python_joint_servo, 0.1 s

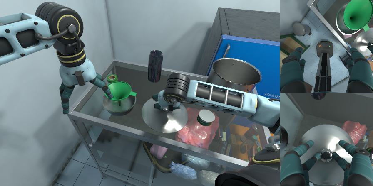R joints 21 68 -33 127 -140 87 -15, 457 -331 76, 41 -22 -88, -48 -88 0, 61, tips 19 -39 131, 19 39 131, -19 21 132, -19 -22 132. L joints 111 6 -98 75 -69 90 -22, 474 -35 241, 0 0 -100, 0 -100 0, 112, tips 19 66 131, 19 -66 131, -19 -66 131, -19 66 131. Torso joints 864. Camera 127 -39 575, 63 -32 -71, -45 -89 0
right.servo_j([0.370, 1.178, -0.578, 2.221, -2.441, 1.525, -0.267])
right.gripper.move(0.061)
right.move_thumb(0.019, -0.039, 0.131)
right.move_index(0.019, 0.039, 0.131)
right.move_middle(-0.019, 0.021, 0.132)
right.move_ring(-0.019, -0.022, 0.132)
left.servo_j([1.930, 0.106, -1.714, 1.310, -1.200, 1.568, -0.393])
left.gripper.move(0.112)
left.move_thumb(0.019, 0.066, 0.131)
left.move_index(0.019, -0.066, 0.131)
left.move_middle(-0.019, -0.066, 0.131)
left.move_ring(-0.019, 0.066, 0.131)
torso.move(0.864)

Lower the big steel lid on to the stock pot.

right.servo_j([0.436, 1.272, -0.464, 2.248, -2.263, 1.603, -0.284])
right.gripper.move(0.062)
right.move_middle(-0.019, 0.007, 0.127)
right.move_ring(-0.019, -0.008, 0.127)
left.servo_j([1.931, 0.108, -1.714, 1.314, -1.200, 1.567, -0.391])
